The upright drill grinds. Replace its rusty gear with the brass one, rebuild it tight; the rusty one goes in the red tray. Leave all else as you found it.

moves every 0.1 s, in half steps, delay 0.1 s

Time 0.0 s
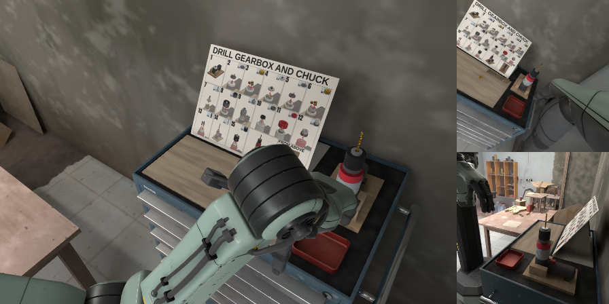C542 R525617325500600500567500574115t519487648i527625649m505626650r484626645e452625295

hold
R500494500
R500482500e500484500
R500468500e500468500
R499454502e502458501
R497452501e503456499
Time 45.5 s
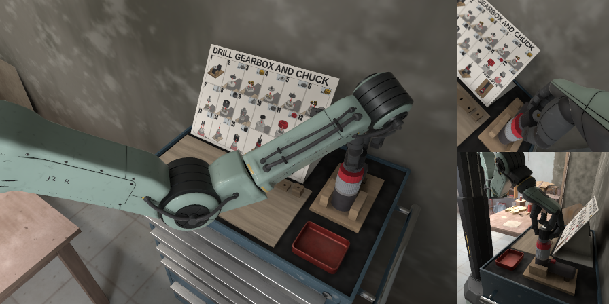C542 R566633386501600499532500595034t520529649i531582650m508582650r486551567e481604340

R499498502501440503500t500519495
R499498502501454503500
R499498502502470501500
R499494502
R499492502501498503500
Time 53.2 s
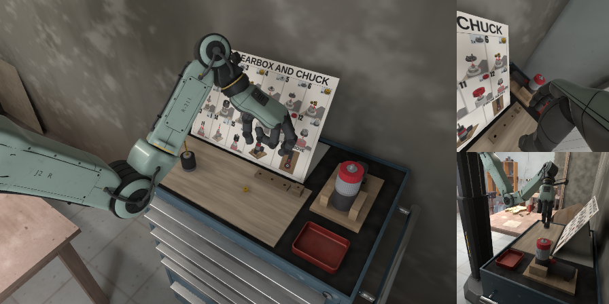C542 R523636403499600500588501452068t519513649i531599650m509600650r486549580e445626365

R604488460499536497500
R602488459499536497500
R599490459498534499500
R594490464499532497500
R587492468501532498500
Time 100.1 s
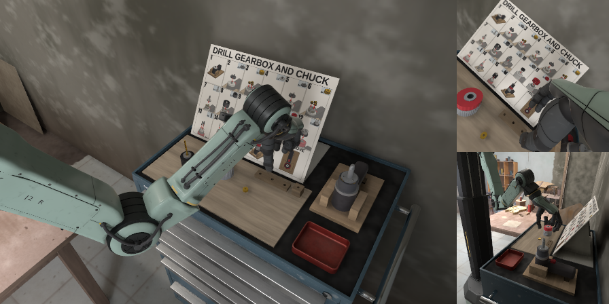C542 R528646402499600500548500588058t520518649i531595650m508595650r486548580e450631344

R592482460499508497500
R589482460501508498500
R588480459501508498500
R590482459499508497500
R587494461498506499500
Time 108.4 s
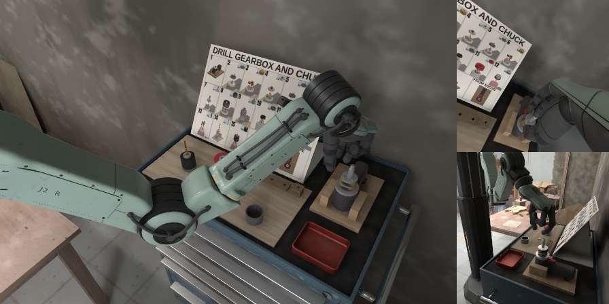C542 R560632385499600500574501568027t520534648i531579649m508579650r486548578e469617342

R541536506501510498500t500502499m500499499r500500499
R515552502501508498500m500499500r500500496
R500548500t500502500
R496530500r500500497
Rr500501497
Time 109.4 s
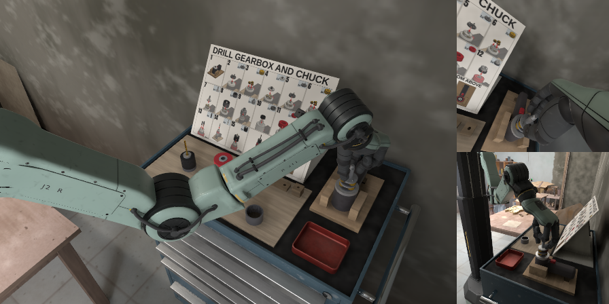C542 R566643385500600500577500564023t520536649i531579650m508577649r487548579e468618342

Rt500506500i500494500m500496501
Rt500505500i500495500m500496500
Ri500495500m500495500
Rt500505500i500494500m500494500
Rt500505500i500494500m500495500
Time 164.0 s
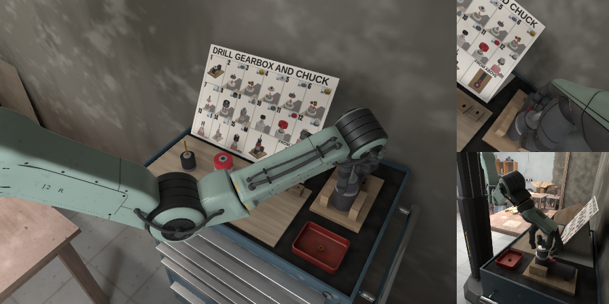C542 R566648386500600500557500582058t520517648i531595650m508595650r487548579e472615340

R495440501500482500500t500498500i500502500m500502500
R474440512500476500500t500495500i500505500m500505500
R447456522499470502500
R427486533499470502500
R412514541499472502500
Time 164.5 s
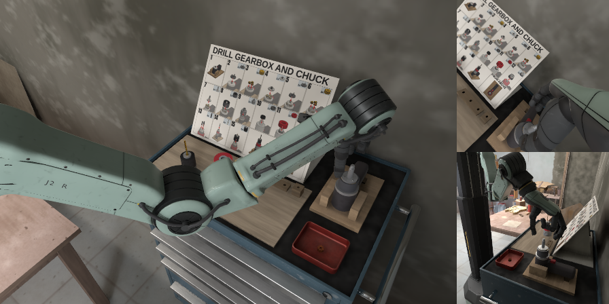C542 R556636390501600500536500593067t519513648i531599650m508599650r487548579e473614341

R404528543501472503500
R405528541501472503500
R405528541501474503500
R407526542501474503500
R407526542499472502500
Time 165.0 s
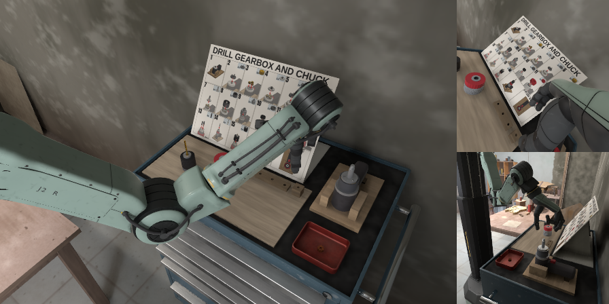C542 R530643401501600500511500599068t520513648i531600650m508599650r487548579e459625345

R404528543499472502500
R404528543501474503500
R405528541501474503500
R408526540499474502500
R411526540499474502500
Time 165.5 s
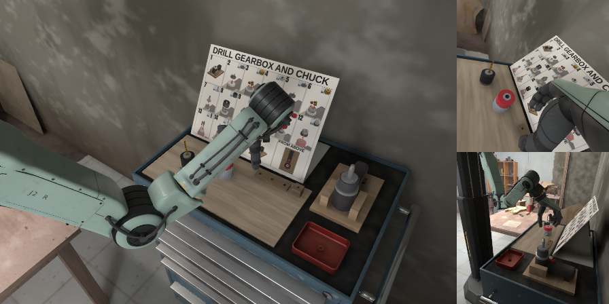C542 R504650413501600500486501599068t520513648i531600650m508599650r487548579e446632348

R423522535501476503500
R437518527502482501500
R459510517502488501500
R476506509501492503500
R490502505
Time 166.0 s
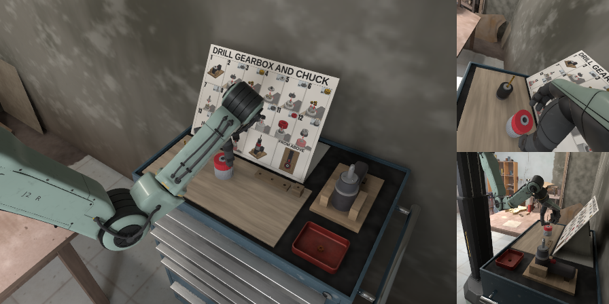C542 R489654419500600500471500596068t520513648i531600650m508599650r487548579e439635349

R496502502
R499500502500500500500
R500500500
hold
hold
hold
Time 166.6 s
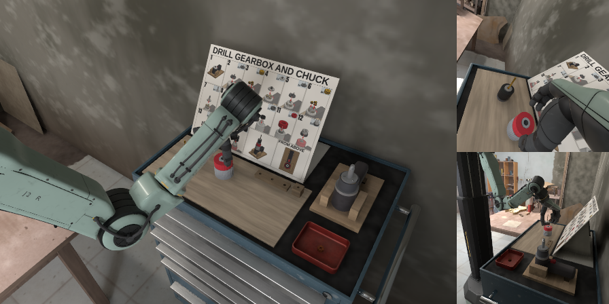C542 R489655420500600500470500595068t520513648i531600650m508599650r487548579e439636349

R500510500
R498520499
R497536501
R499548502
R500552500
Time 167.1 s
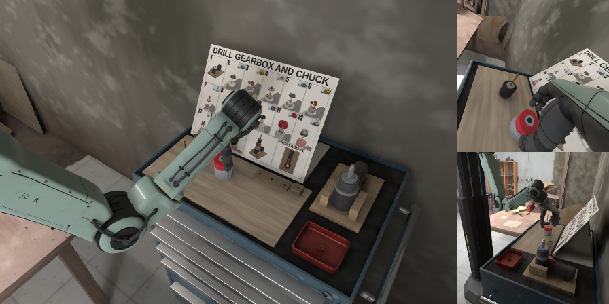C542 R488662420500600500470500595068t520513648i531600650m508599650r487548579e436637348

R500548500
R500536500
R498522499
R498510499
hold
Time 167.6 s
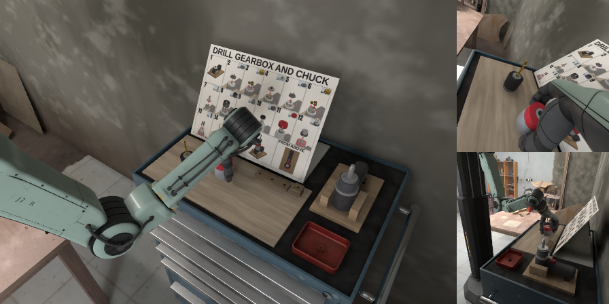C542 R488671420500600500470500595068t520513648i531600650m508599650r487548579e434638346

hold
Rt500504500i500498500m500498500
Rt500507500i500495500m500495500
Rt500510500i500491500m500491500
Rt500510500i500490500m500489500
Rt500503500i500495500m500495500
Rt500498500i499500500m500499500
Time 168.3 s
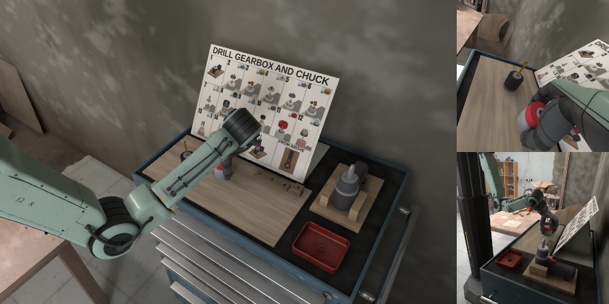C542 R488671420500600500470500595052t520520649i530591650m508591650r487548579e434638346

Rt501512498i499495499m500494498r500500499
Rt502526495i499488498m500488496r500500496
Rt503536491i499483497m500483495
Rt502534491r500500496
Rt502534491i498482497m499482495r500500497
Rt502532492i498483497r500500497
Rt502529493i498484497m500484495r500501497
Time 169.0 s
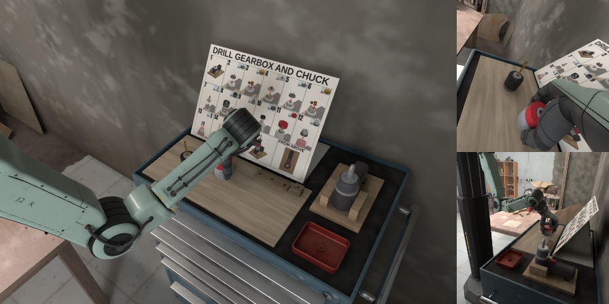C542 R488671420500600500470500595048t520523648i531589650m508590650r487549574e434638346

Rt502524495i499488498m500487497r500501497
R500490500t501521496i499490498m500489497r500501497
R503478499t501519496i499491498r500501497
R512462496500502500500t501518497m500490498
R522450490500504500500t501517497i499492499r500501498
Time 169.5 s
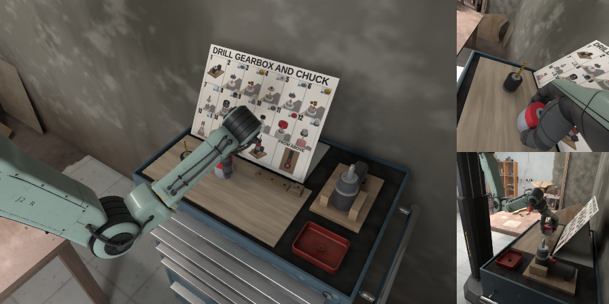C542 R489668419500600500470500596048t520522649i531589650m508590650r487550569e436637347

R547450480500506500500t501519497i499491499r500502499
R571456468500506500500t501520496m500490497
R584460462500506500500
R588460462500508500500t501519497
R585458463499508502500
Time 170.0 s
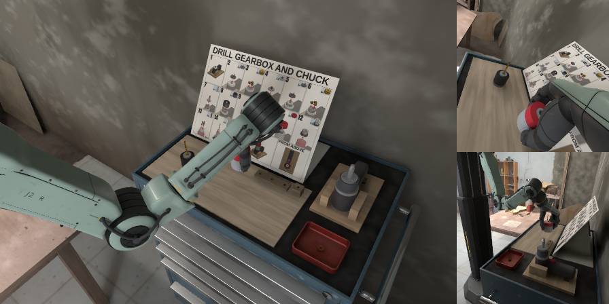C542 R506655412500600501476499597048t519522649i531589650m508590650r487552568e449631348

R583458463498506499500
R583458463498506499500
R585458463500508500500
R587458461501508498500
R584458462499506497500
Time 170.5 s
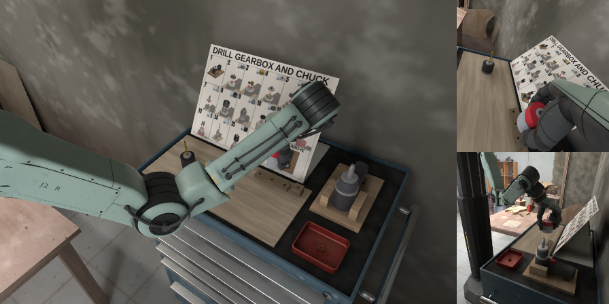C542 R529644402499600500483499598048t519522649i531589650m508590650r487552568e467618346

R583456463498506499500
R584456465498508499500
R584458465499508497500
R583462463501508498500
R578480463501508498500
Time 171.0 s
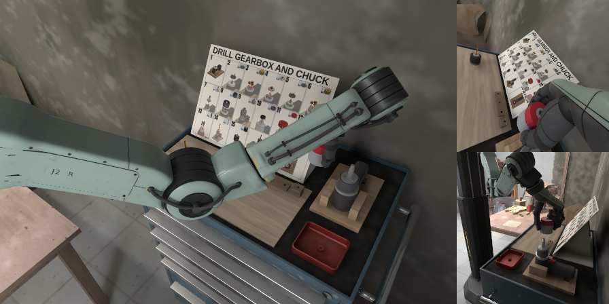C542 R553632392499600500489500599048t519522649i531589650m508590650r487552568e484599342

R571502468499508497500
R546530481499508497500
R520550494
R503546499499504497500
R499528502
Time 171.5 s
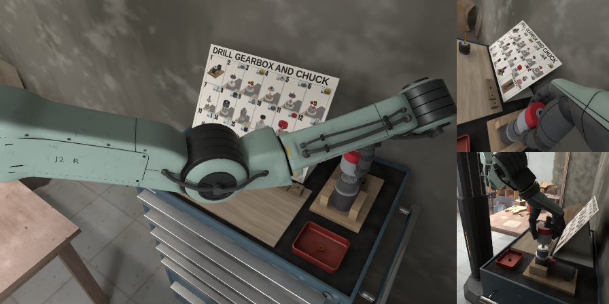C542 R566638386499600500495500600048t519522649i531589650m508590650r487552568e489591340

R499514502
hold
R498502499
hold
hold
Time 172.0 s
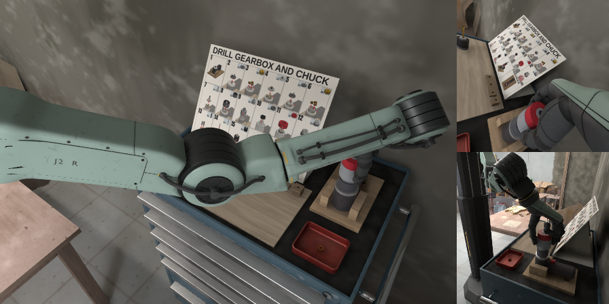C542 R566641386500600500496500600048t519522649i531589650m508590650r487552568e488592340

hold
Rt502519496
hold
hold
R500500500
R497504501t502521496i499490498
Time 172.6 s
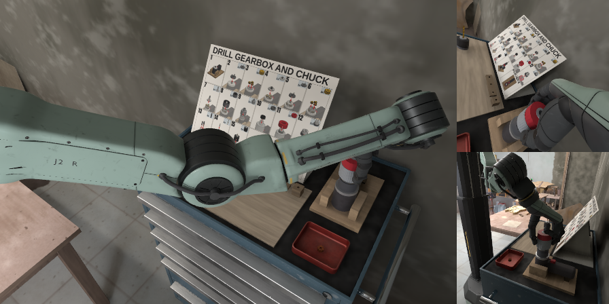C542 R566641386500600500496500600048t520522649i531589650m508589650r487552568e488592340

R497506501
R498506499
R499504497
R501502498
R502500501
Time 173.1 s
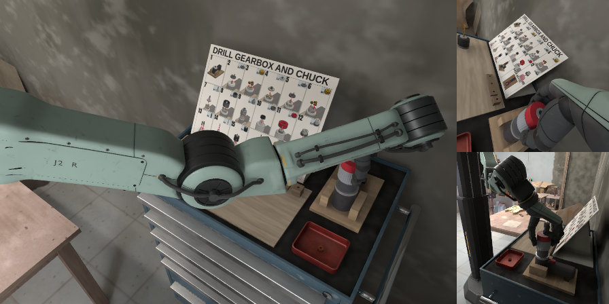C542 R566643385500600500496500600048t520522649i531589650m508589650r487552568e488593340

R501500503
hold
R499500502
R497500501
R497502501
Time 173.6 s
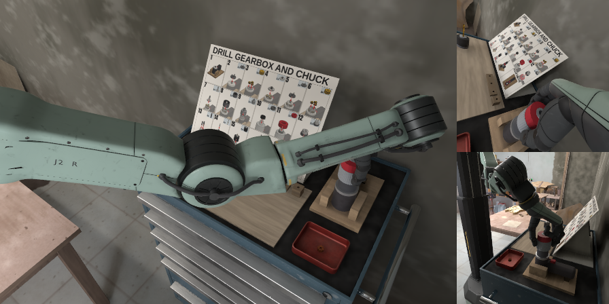C542 R566643386500600500496500600048t520522649i531589650m508589650r487552568e488593340

R498502499
R499500497
R499500497
R501502498
R502504501
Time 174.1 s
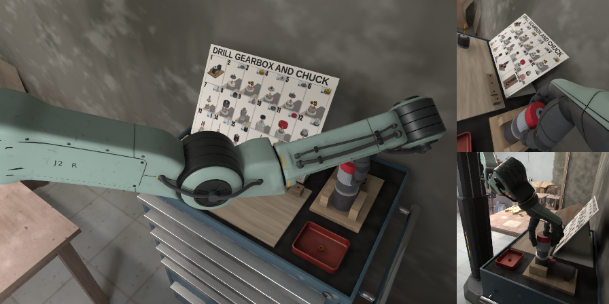C542 R566644386500600500496500600048t520522649i531589650m508589650r487552568e488593340

hold
R501502503
R499504502
R498506499
R498506499
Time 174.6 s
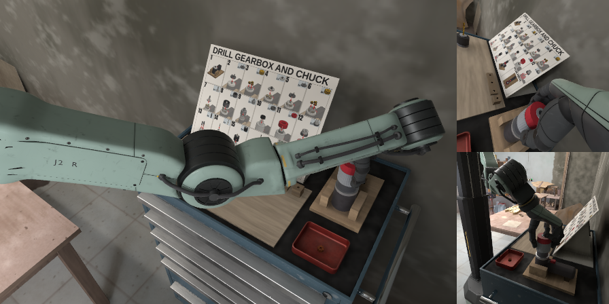C542 R566645386500600500496500600048t520522649i531589650m508589650r487552568e488593340

R500506500
R500508500
R500508500
R500510500
R500510500
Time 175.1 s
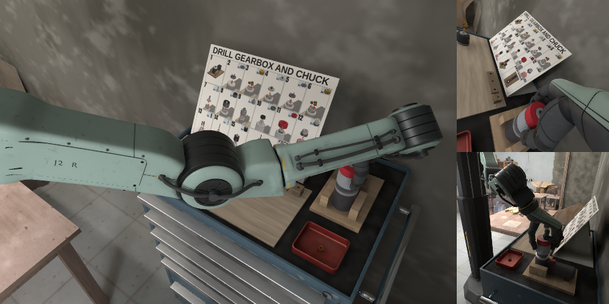C542 R566648386500600500496500600048t520522649i531589650m508589650r487552568e488593340

R500508500
R497508501
R497508501
R500506500t501522496m500489497
hold
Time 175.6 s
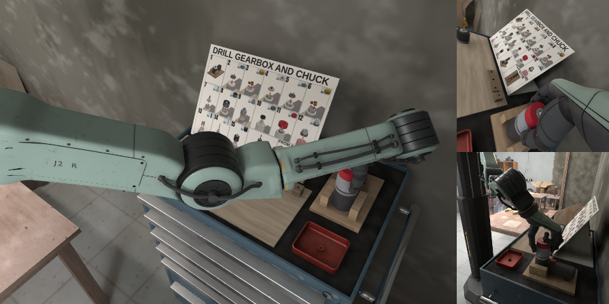C542 R566650386500600500496500600048t520522649i531589650m508589650r487552568e488593340

R500502500
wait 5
R502502501500502500500
R502502501500514500500
R502502501500528500500
R500502500500542500500
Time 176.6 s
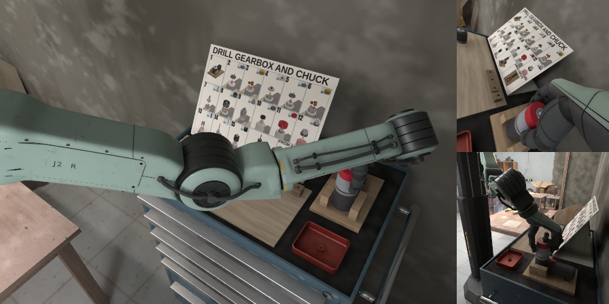C542 R566650386500600500503500600048t520522649i531589650m508589650r487552568e485598339

R500502500500550500500
R500502500500552500500
R502502501500560500500
R502502501500570500500
R500502500499574497500
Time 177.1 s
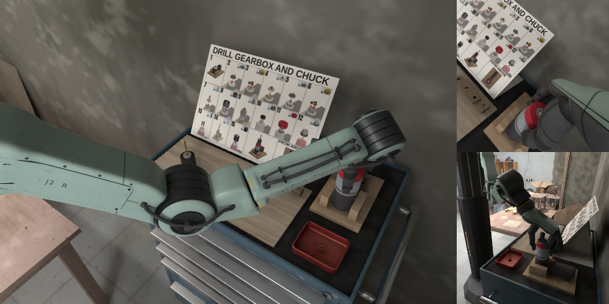C542 R566650386499600500552500586048t520522649i531589650m508589650r487552568e472615340

R500502500499574497500
R500502500500572500500
R500502500500572500500t501521496m500490497
R501502498498572499500
R500502500498572499500
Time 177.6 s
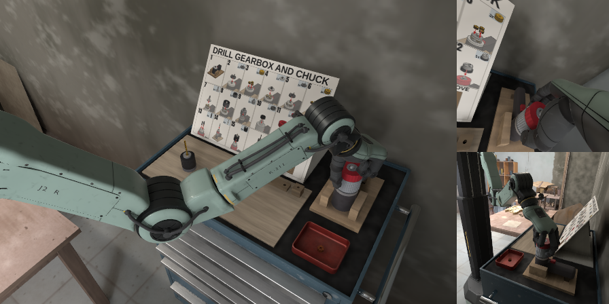C542 R566650386500600501595500532048t519522649i531589650m509590650r487552568e462622346

R500502500497572501500
R500502500497572501500
R500502500498572499500t503522496i498490498m499489497
R498500499498574499500
R498502499499576502500
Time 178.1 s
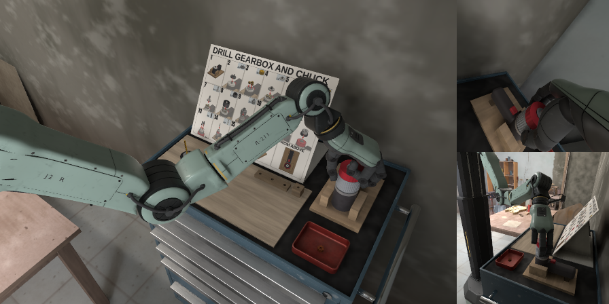C542 R566650386500600501593500464048t520522649i531589650m508590650r487552568e463617357

R500502500499574502500
R500500500497564501500t501523495i498489498m500488497
R498500499497556501500
R500502500500552500500t501517497i499492499m500492498
R500502500500544500500t500505500i500498500m500498500
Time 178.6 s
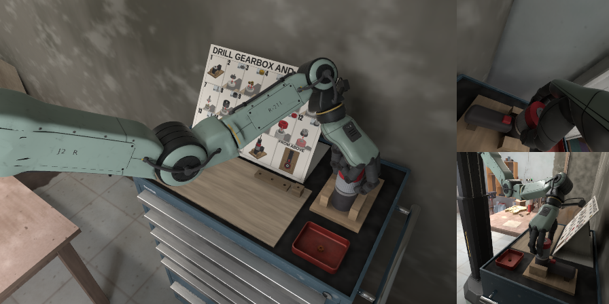C542 R566650386500600500554500416048t521522649i531589650m508590650r487552568e473601367

R498502499500534500500t500499500i500501500m499500500
Rm500501500
Rt500499500i500501500
R500500500i500501500m500501500
R500498500500494500500t500497500i500503500m500504500
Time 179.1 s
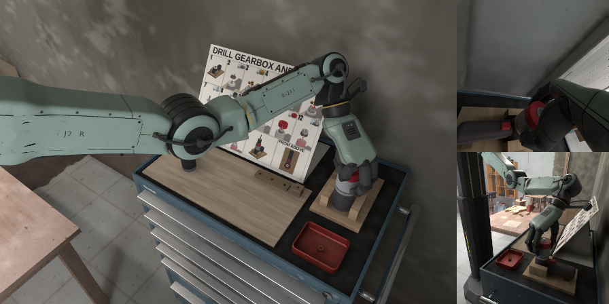C542 R566650386500600500536500407053t521520649i531591650m508591650r487552568e476594369

R500498500500482500500i500503500
R500500500500470500500m500502500
R500500500500456500500r500498505
R500500500500446500500t499500500r500499506
R500500500500442500500t499501500r500499506
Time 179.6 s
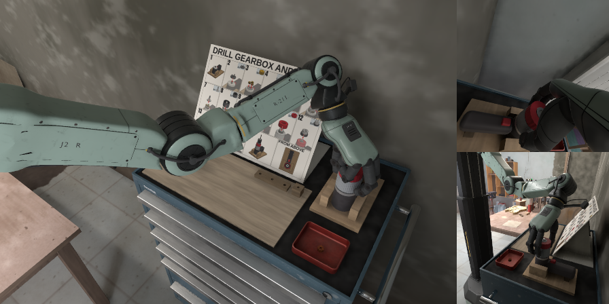C542 R566650386500600500561500420058t520517649i531594650m508595650r487551570e469607364

R500500500500434500500r500499506
R500500500501426498500r500498505
R499500497501426498500r500498505
R498500499502426501500
R500500500502426501500
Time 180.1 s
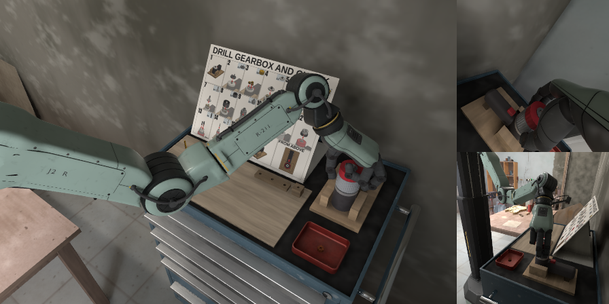C542 R566650386500600499597500475057t520518649i531594650m508594650r487549579e462620353

R502500501503428499500
R502500501503430499500
R500502500502430501500
R500500500502430501500
R501498498502430501500
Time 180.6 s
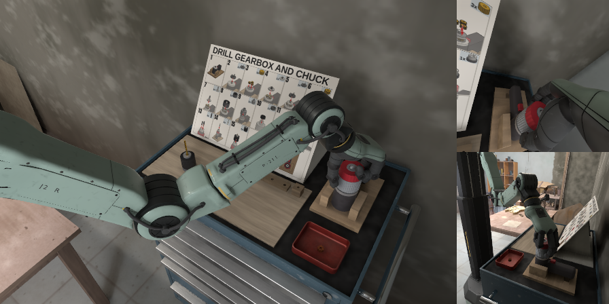C542 R566650386500600499591500542057t520518649i531594650m508594650r487548580e464621344

R501500498503428502500
R500500500503428502500
R500500500502428501500
R500500500502432501500
R500498500501438503500
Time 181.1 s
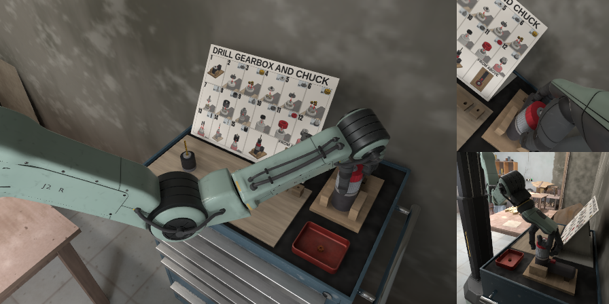C542 R566650386501600499543500590057t520518649i531594650m508594650r487548580e476610339

R499498502501444503500i500499500m500499500
R500498500501452503500t500504500i500496500m500496500
R500498500502460501500t500505500i500495500m500494500
R500498500500476500500t500505500i500495500m500494500
Ri499498499m500498499
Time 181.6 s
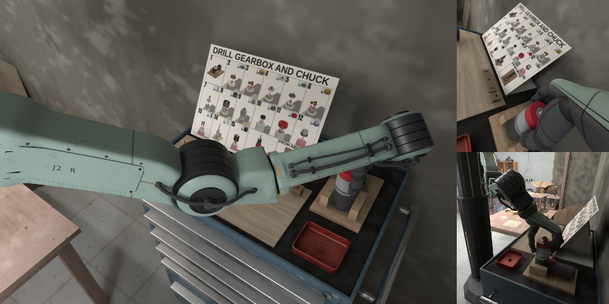C542 R566650386500600500498500600052t520520649i531590650m508590650r487548580e487594340

Rt500517497i499492498m500493497r500500497
R500500500500502500500t501530493i498486497m500487495r500500496
R500498500t502536490i499484497m499484495
R500498500500502500500r500500496
R500498500500512500500t502534491i498482497m499483496
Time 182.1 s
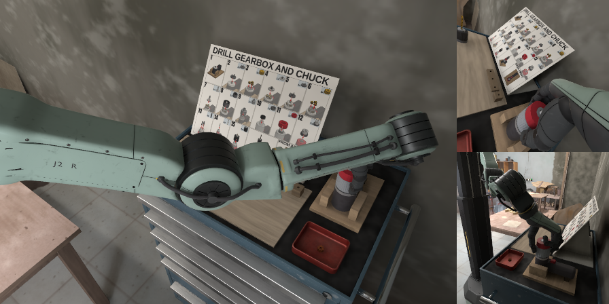C542 R566650386500600500498500600048t520522649i531589649m508589649r487548576e487594340

R499498502500524500500t502532492i498483497m500484496r500500497
R499498502500538500500t501529493i498485497m500485496r500501497
R500498500500550500500t501526494i499487497m500488496r500501497
R500498500500558500500t501520496i499490498m500491497r500501497
R500500500500564500500t501517497i499492499m500492498r500501497
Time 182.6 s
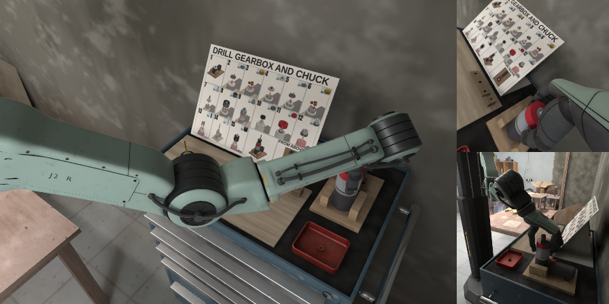C542 R566650386500600500531500595048t520522649i531589650m508589650r487549571e477609339

R500500500500570500500t501516497
R500500500498572499500r500501498
R500500500498572499500t501518497r500502499
R500500500498570499500t501519496i498490498m499490497
R500500500498570499500t502520496
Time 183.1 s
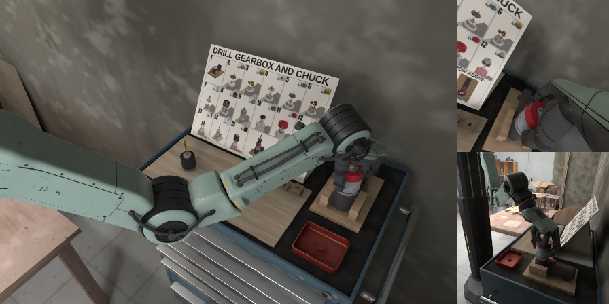C542 R566650386500600500583500555049t519522649i531589650m508590650r487551568e464621343

R500500500500570500500
R500498500500570500500t502523495i499489498m500489497
R500498500497572501500t502524495i499488498
R500498500497572501500t502525495m500488497
R500498500498572499500t502524495
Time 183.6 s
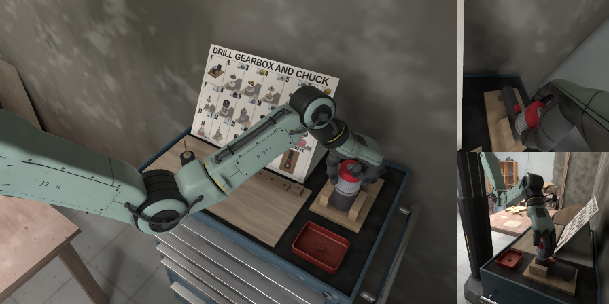C542 R566651386500600501600500490048t520522649i531589650m508589650r487552568e461621352

R500498500498574499500
R500498500499576502500
R500498500499574502500
R498498499499564502500t502523495i498489498m499489497
R498498499499556502500
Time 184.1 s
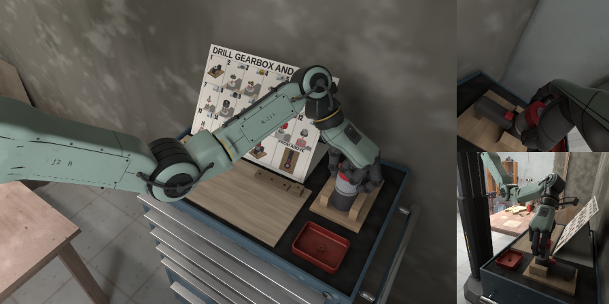C542 R566651386500600500570500428048t520522649i531589650m508589650r487552568e469608363

R500498500499550502500t501516497i499492499m500492498
R498498499500542500500t500505500i500498500m500498500
R498498499500532500500t500499500i501500500m501500500
R498498499500518500500i500501500m500501500
hold
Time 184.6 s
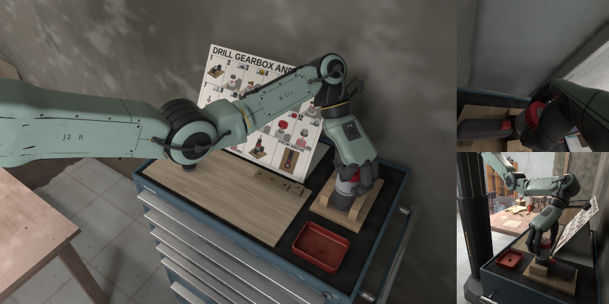C542 R566650386500600500536500407051t519520649i532590650m508590650r487552568e477594369

Rt500500499i500501500m500501500
Rt500497500i500504500m500503500
Ri500504500m500504500
R500500500500496500500i500503500m500503500
R500500500500484500500t501500500m500501500r500498505
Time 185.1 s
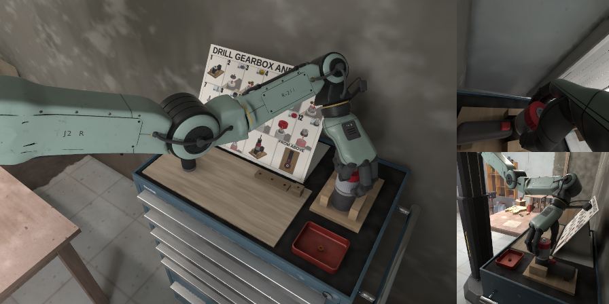C542 R566650386500600500537500407059t519517649i531594650m508595650r487552568e476594369

R499500502500470500500t500501500r500497508
R500500500500458500500r500497508
R498500499500450500500i499500500r500499506
R498500499500444500500r500499504
R500500500500434500500r500500503
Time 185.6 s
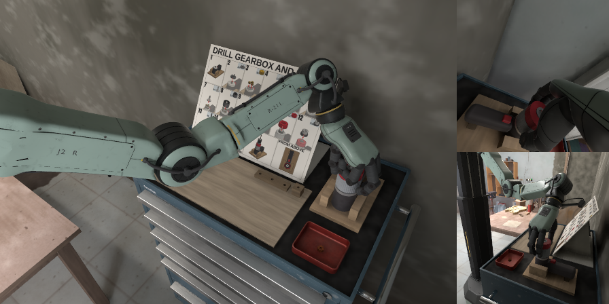C542 R566650386500600500571500430058t520517649i531594650m508595650r487549578e468610362

R500502500500426500500
R500502500500424500500
R500500500503426499500
R500500500503428499500
R500500500502428501500
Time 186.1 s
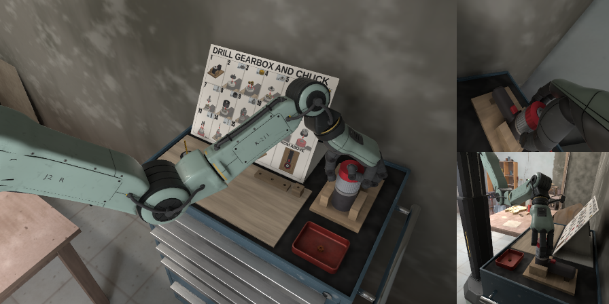C542 R566650386500600499600500493058t520518649i530594650m508595650r487549579e461621351

R500500500502428501500
R501502498502428501500
R501500498502428501500
R503498499503430502500
R500500500503430502500
